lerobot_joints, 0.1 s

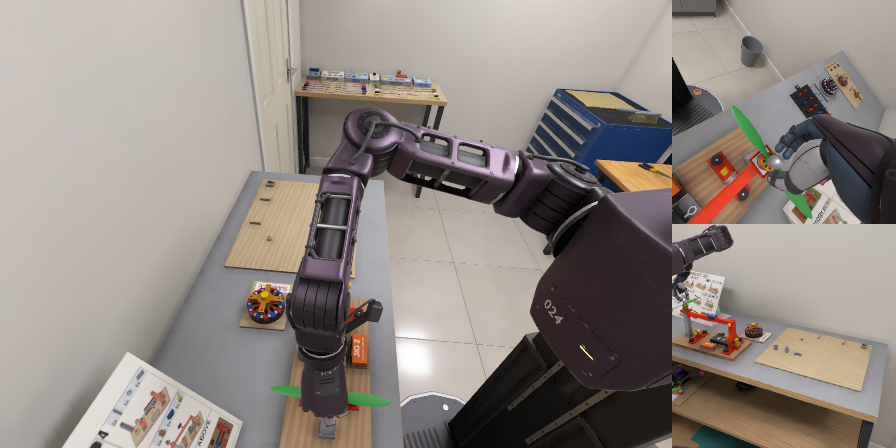R joints 103 27 -118 102 105 -50 -22, 449 -37 1083, -2 -34 -94, 3 94 -34, 23, tips 12 22 104, 20 57 105, 5 57 105, -9 34 55, -18 33 50. Torso joints 823. Base. Camera 501 153 1614, -17 -73 -66, -98 19 4
{"j1.pos": 103.1, "j2.pos": 27.4, "j3.pos": -118.3, "j4.pos": 101.8, "j5.pos": 104.5, "j6.pos": -50.4, "j7.pos": -21.5, "grip.pos": 29, "thumb_x.pos": 12.0, "thumb_y.pos": 21.5, "thumb_z.pos": 104.5, "index_x.pos": 20.4, "index_y.pos": 57.2, "index_z.pos": 105.1, "middle_x.pos": 5.2, "middle_y.pos": 57.1, "middle_z.pos": 104.8, "ring_x.pos": -8.6, "ring_y.pos": 33.8, "ring_z.pos": 55.3, "little_x.pos": -18.2, "little_y.pos": 32.9, "little_z.pos": 49.7, "t1.pos": 823.4, "forward.pos": 0.0, "left.pos": 0.0, "turn_left.pos": 0.0}

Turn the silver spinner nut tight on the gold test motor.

{"j1.pos": 98.7, "j2.pos": 26.6, "j3.pos": -112.2, "j4.pos": 97.6, "j5.pos": 110.2, "j6.pos": -60.4, "j7.pos": -53.8, "grip.pos": 29, "thumb_x.pos": 12.2, "thumb_y.pos": 21.8, "thumb_z.pos": 104.5, "index_x.pos": 20.4, "index_y.pos": 56.6, "index_z.pos": 105.1, "middle_x.pos": 5.1, "middle_y.pos": 56.7, "middle_z.pos": 104.9, "ring_x.pos": -8.7, "ring_y.pos": 33.8, "ring_z.pos": 54.7, "little_x.pos": -18.1, "little_y.pos": 32.9, "little_z.pos": 49.4, "t1.pos": 823.5, "forward.pos": 0.0, "left.pos": -0.1, "turn_left.pos": 0.0}
